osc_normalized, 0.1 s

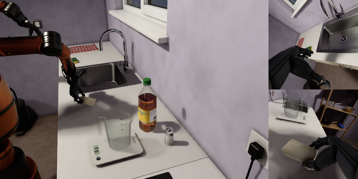R 320 -481 70, 6 -54 -84, -98 -18 5, 39, tips 12 12 104, 21 63 105, 4 64 105, -8 35 48. L 458 -89 370, 0 0 -100, -100 0 0, 81, tips 13 10 103, 18 -89 104, 3 -89 105, -11 -90 102. Camera -554 -1180 681, 82 34 -46, 37 -93 -4

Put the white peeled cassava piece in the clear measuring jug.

[-0.035, -0.050, 0.113, 0.071, 0.052, 0.082, 0.40, 0.000, 0.000, 0.000, 0.000, 0.000, 0.000, 0.000, 0.000, 0.000, 0.000, 0.000, 0.000, 0.000, 0.000, 0.000, 0.000, 0.000, 0.000, -1.00, 0.000, 0.000, 0.000, 0.000, 0.000, 0.000, 0.000, 0.000, 0.000, 0.000, 0.000, 0.000]
